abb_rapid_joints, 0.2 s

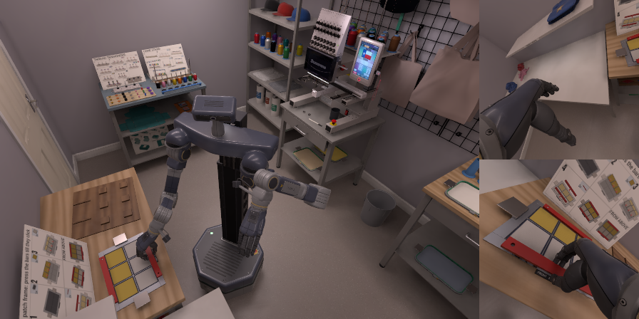R joints 11 27 -40 102 -15 -102 56, 502 -137 28, 2 2 -100, 85 -53 0, 20, tips 14 28 124, 24 62 125, 6 63 125, -10 43 56, -22 41 51. L joints 80 100 -45 106 94 -98 30, 409 325 343, 0 0 -100, -100 0 0, 96, tips 15 12 123, 21 -106 124, 4 -106 125, -12 -107 122, -28 -104 102. Torso joints 566. Base. Camera 922 538 1203, -68 -33 -65, -43 90 0
T_ROB_R: MoveAbsJ [10.9,27.0,-39.5,101.7,-14.5,-101.9,55.7], vmax, fine, tool0;
T_ROB_R: g_MoveTo 19.6;
T_ROB_R: Set_thumb [14.2,27.7,124.1];
T_ROB_R: Set_index [23.7,61.9,125.4];
T_ROB_R: Set_middle [5.7,62.6,124.8];
T_ROB_R: Set_ring [-10.1,43.3,55.8];
T_ROB_R: Set_little [-21.9,41.5,51.0];
T_ROB_L: MoveAbsJ [79.8,99.5,-45.3,106.1,93.9,-97.6,30.4], vmax, fine, tool0;
T_ROB_L: g_MoveTo 96.0;
T_ROB_L: Set_thumb [15.1,12.1,123.1];
T_ROB_L: Set_index [21.1,-105.7,124.2];
T_ROB_L: Set_middle [4.0,-106.2,125.3];
T_ROB_L: Set_ring [-12.5,-106.9,121.5];
T_ROB_L: Set_little [-28.1,-104.4,102.2];
Set_torso [565.8];
Set_base [0.0,0.0,0.0];

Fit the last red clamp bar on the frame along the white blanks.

T_ROB_R: MoveAbsJ [11.2,26.8,-39.4,101.7,-14.5,-101.7,55.4], vmax, fine, tool0;
T_ROB_R: g_MoveTo 5.0;
T_ROB_R: Set_thumb [16.7,49.6,117.1];
T_ROB_R: Set_index [22.0,50.7,121.5];
T_ROB_R: Set_middle [5.4,53.8,121.0];
T_ROB_R: Set_ring [-10.4,42.7,56.0];
T_ROB_R: Set_little [-21.5,41.5,50.9];
